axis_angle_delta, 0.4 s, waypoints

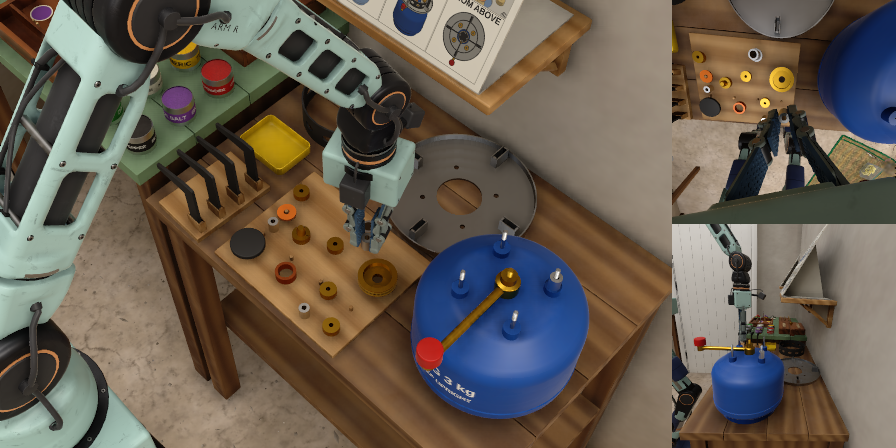R 486 -25 182, 0 1 -100, 38 -92 0, 15. Camera -5 -518 1214, 38 43 -82, 73 -68 -2

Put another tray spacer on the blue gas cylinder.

position: 2.4 -13.3 9.6; rotation: -0.44 0.89 -0.06 0.2; gripper: 0.1
